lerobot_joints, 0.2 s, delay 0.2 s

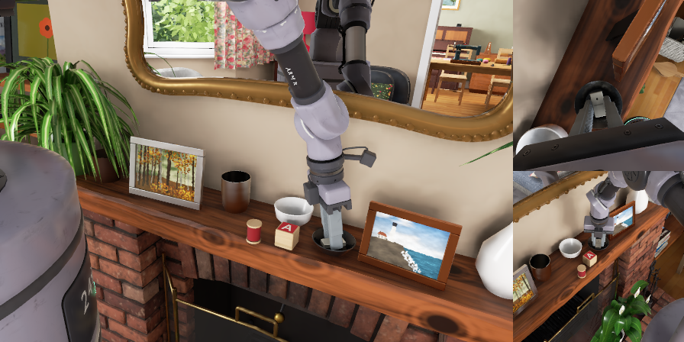R joints -21 74 69 -20 31 31, 606 198 23, 21 -2 -98, -12 -99 0, 23. Torso joints 410. Camera 227 -386 455, 30 87 -39, 95 -32 4
{"j1.pos": -21.4, "j2.pos": 74.4, "j3.pos": 68.5, "j4.pos": -20.2, "j5.pos": 31.3, "j6.pos": 30.6, "grip.pos": 21, "t1.pos": 410.0}

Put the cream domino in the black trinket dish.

{"j1.pos": -21.3, "j2.pos": 75.0, "j3.pos": 67.9, "j4.pos": -20.1, "j5.pos": 31.2, "j6.pos": 30.5, "grip.pos": 35, "t1.pos": 410.0}
